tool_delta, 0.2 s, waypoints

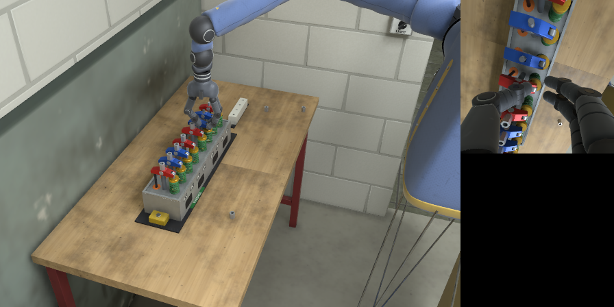R -93 956 1485, 0 100 -1, 100 0 -10, 20, tips 0 -20 176, 15 22 178, -15 22 178. Base. Camera 1162, 0 60 80, 100 0 0

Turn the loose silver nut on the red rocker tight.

R480491501499500499501t500500500i500501500m500500500 B500500500
